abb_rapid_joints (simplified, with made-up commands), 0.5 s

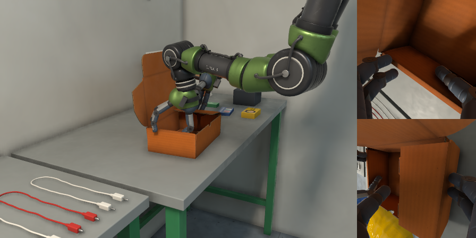R joints 6 13 72 78 -96 68, 552 -72 99, 15 63 -76, 23 -77 -59, 86, tips 0 -49 145, 12 55 146, -12 54 146. L joints -13 8 91 8 -109 37, 539 138 71, 42 17 -89, -82 -35 -46, 60, tips 0 37 145, 12 -44 145, -12 -35 147. Torso joints 710. Base. Camera 39 954 387, 47 -84 -28, -87 -49 -1
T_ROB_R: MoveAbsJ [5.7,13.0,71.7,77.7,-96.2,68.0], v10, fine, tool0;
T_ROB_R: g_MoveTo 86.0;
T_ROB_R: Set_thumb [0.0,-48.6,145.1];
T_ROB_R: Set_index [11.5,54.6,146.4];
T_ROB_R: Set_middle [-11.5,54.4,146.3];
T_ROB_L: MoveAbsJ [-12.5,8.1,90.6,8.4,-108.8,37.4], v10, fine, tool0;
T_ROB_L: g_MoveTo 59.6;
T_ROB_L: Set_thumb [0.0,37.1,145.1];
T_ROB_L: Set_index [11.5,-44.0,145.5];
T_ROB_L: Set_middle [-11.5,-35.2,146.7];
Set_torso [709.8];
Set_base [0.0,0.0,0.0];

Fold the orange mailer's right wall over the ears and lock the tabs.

T_ROB_R: MoveAbsJ [6.8,15.0,67.4,78.4,-97.5,65.7], v40, fine, tool0;
T_ROB_R: g_MoveTo 71.7;
T_ROB_R: Set_thumb [0.0,-39.3,145.4];
T_ROB_R: Set_index [11.5,48.2,146.8];
T_ROB_R: Set_middle [-11.5,47.2,147.3];
T_ROB_L: MoveAbsJ [-11.7,10.2,85.1,9.8,-109.7,36.6], v50, fine, tool0;
T_ROB_L: g_MoveTo 44.7;
T_ROB_L: Set_thumb [0.0,37.2,145.1];
T_ROB_L: Set_index [11.5,-0.6,137.8];
T_ROB_L: Set_middle [-11.5,-35.6,146.8];
Set_torso [708.3];
Set_base [-0.1,-0.1,0.0];
